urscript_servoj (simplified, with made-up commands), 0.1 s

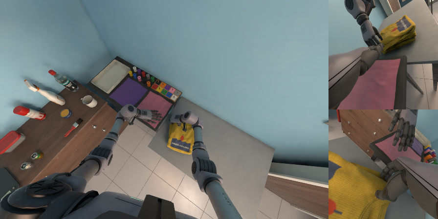R joints 20 -7 46 -155 66 91, 450 -21 88, -7 -13 -99, 14 98 -14, 42, tips 15 18 124, 23 76 125, 5 75 125, -13 75 122, -34 76 110. L joints 7 15 61 -120 69 82, 424 197 114, 2 -7 -100, -27 96 -7, 30, tips 55 -104 74, 30 -143 97, 5 -154 102, -20 -145 98, -44 -122 85. Torso joints 683. Base. Camera 214 14 991, 35 9 -93, 25 -97 0
right: servoj([0.3497, -0.1196, 0.8076, -2.7095, 1.1464, 1.5906])
right: rq_move(143)
right: set_thumb([0.015, 0.018, 0.124])
right: set_index([0.023, 0.076, 0.125])
right: set_middle([0.005, 0.075, 0.125])
right: set_ring([-0.013, 0.075, 0.122])
right: set_little([-0.034, 0.076, 0.110])
left: servoj([0.1196, 0.2592, 1.0656, -2.0945, 1.2010, 1.4241])
left: rq_move(176)
left: set_thumb([0.055, -0.104, 0.074])
left: set_index([0.030, -0.143, 0.097])
left: set_middle([0.005, -0.154, 0.102])
left: set_ring([-0.020, -0.145, 0.098])
left: set_little([-0.044, -0.122, 0.085])
set_torso([0.683])
set_base([0.000, 0.000, 0.0000])

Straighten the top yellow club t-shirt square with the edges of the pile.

right: servoj([0.3538, -0.1192, 0.7941, -2.7070, 1.1379, 1.5866])
left: set_thumb([0.056, -0.104, 0.074])
left: set_index([0.030, -0.142, 0.098])
left: set_middle([0.005, -0.154, 0.101])
left: set_little([-0.045, -0.122, 0.086])
